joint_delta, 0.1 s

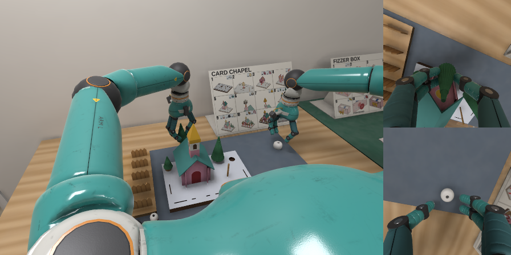R joints 85 70 -84 86 96 -75 18, 514 -343 900, 0 -1 -100, 97 25 0, 47, tips 0 -33 146, 12 31 147, -12 31 147. L joints 104 31 -91 61 -75 80 -20, 565 51 947, 0 0 -100, 34 -94 0, 23, tips 0 20 145, 12 -21 146, -12 -20 146. Torso joints 478. Base. Camera -69 156 1429, 80 -18 -58, -24 -97 -3

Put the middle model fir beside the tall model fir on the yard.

R500500500500500500500501t500500500i500500500m500500500 L541503514503522538561485t500491497i500506498m500506498
